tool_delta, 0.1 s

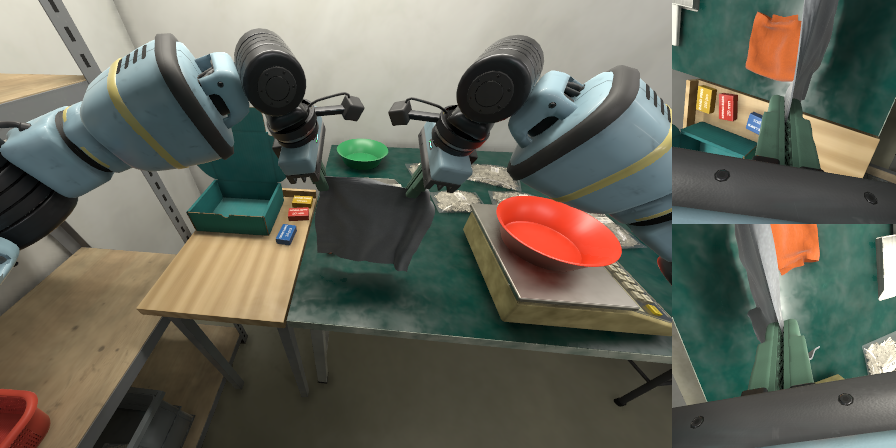R 143 255 378, -18 92 34, 8 -33 94, 3. L -26 250 393, 24 91 33, -7 35 -93, 2. Base. Head 5 42. Camera 516, 0 67 74, 100 0 0

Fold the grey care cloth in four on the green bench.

R499501501500499500497 L500499501500499500503 B500500500
